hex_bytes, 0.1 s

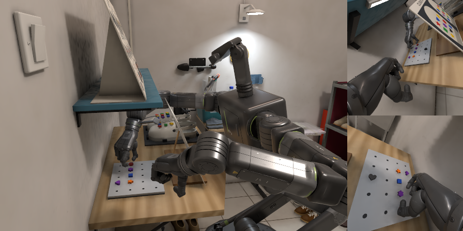R -181 479 894, 0 100 -3, -35 -2 -94, 22, tips 17 21 106, 17 73 107, 6 43 74, -10 40 66, -22 39 60. L -18 385 591, -19 96 19, 66 27 -70, 23, tips 16 -20 106, 16 -73 107, 6 -44 74, -10 -40 66, -21 -39 59. Base. Camera 514, 0 29 96, 100 1 0

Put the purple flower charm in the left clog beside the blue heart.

80681080F80A7FD806C5D800800800800800800800800800800800800800800800800800800800800800C23800800800800800800800800800800800800800800800800800800
